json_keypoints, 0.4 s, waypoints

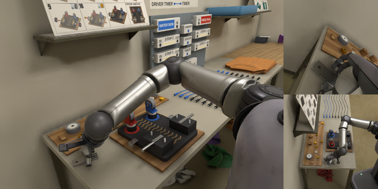R 537 -82 -5, 12 14 -98, 76 -65 0, 25, tips 13 13 90, 13 65 91, 5 36 63, -8 34 56. Base. Camera 153 268 426, 40 -82 -40, -91 -42 -5
{"arm": {"points": [522.5, -99.0, 112.5, 520.0, -67.4, -5.4, 554.2, -96.9, -5.4], "thumb": [13.0, 13.2, 90.3], "index": [13.3, 65.4, 91.1], "middle": [5.1, 36.5, 62.7], "ring": [-8.4, 33.9, 55.8]}, "base": [0.0, 0.0, 0.000]}

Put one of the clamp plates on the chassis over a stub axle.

{"arm": {"points": [522.2, -98.8, 107.7, 521.2, -68.5, -10.2, 552.3, -95.3, -10.2], "thumb": [14.0, 17.2, 90.3], "index": [14.3, 60.4, 91.1], "middle": [5.1, 36.5, 63.0], "ring": [-8.4, 33.8, 56.0]}, "base": [-0.2, 0.0, 0.000]}
